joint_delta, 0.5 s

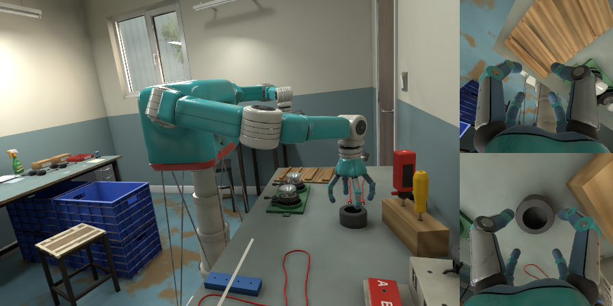R joints 71 34 -72 68 -100 82 -54, 544 -175 87, -1 -2 -100, 20 -98 1, 90, tips 0 -52 123, 52 0 123, 0 52 123, -52 0 123. L joints 51 77 -52 136 -95 89 59, 315 299 174, -1 0 -100, 98 -17 -1, 63, tips 0 38 123, 38 0 123, 0 -38 123, -38 0 123. Torso joints 513. Base. Camera 473 -1023 453, -31 92 -23, 95 29 -13

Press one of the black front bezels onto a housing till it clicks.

R497479495465493485486501t500500500i500500500m500500500r500500500 L383674524461521371307501t500500500i500500500m500500500r500500500 B500500500
